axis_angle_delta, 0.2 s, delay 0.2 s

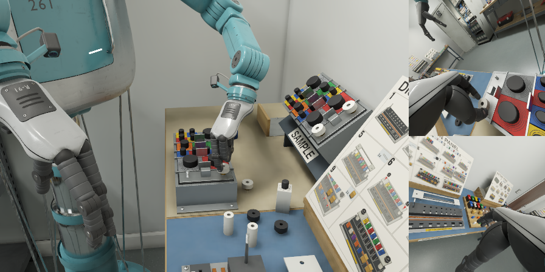R 507 -253 273, 0 0 -100, 100 0 0, 96, tips 15 -12 123, 21 106 124, 4 106 125. L 414 150 98, 0 1 -100, -25 97 1, 14, tips 15 -26 124, 15 -66 126, 7 -45 62. Base. Camera 814 -390 512, -57 68 -46, 77 64 -1

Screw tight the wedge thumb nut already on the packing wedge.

right position: 0.0 0.0 0.0
left position: -0.1 -0.1 0.0; rotation: -0.01 0.00 1.00 43.0; gripper: 1.6; thumb: 0.0 0.1 0.0; index: 0.0 -0.3 -0.1; middle: 0.0 0.1 0.6
base: 0.0 0.0 0.0
